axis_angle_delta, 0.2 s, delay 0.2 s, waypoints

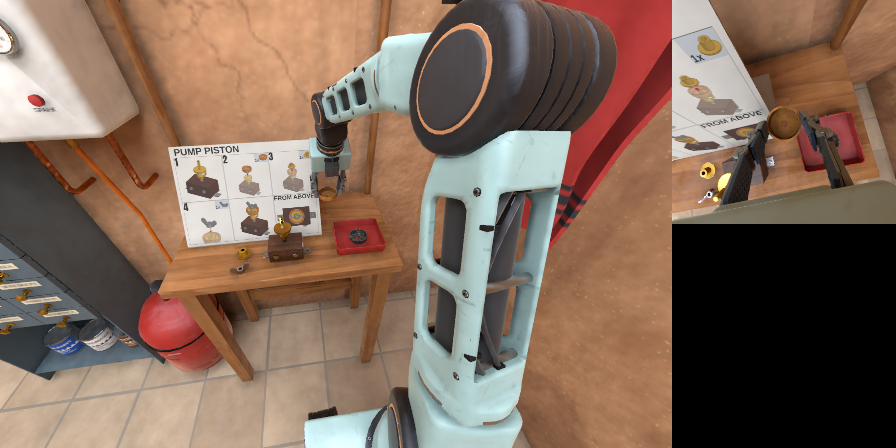R 615 68 158, 39 1 -92, 3 -100 0, 56. Base. Camera 3 124 557, 75 -10 -66, -13 -99 0

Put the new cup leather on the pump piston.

position: -2.9 4.1 1.5; rotation: 0.02 0.14 0.99 3.5; gripper: 4.8
base: 0.0 0.0 0.0
